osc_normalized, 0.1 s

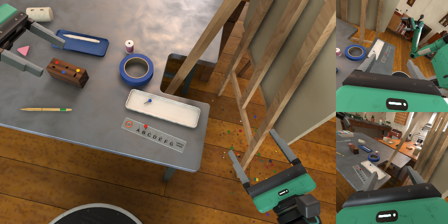R 517 -277 960, 74 63 -21, 65 -63 42, 86. L 524 202 998, 5 -91 -40, -94 -18 30, 92. Camera 313 -116 1435, 40 7 -92, 36 -93 8

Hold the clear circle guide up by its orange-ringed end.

[0.039, 0.049, -0.026, -0.055, 0.014, 0.060, -0.57, 0.001, -0.075, -0.077, 0.103, -0.020, -0.039, -0.35]
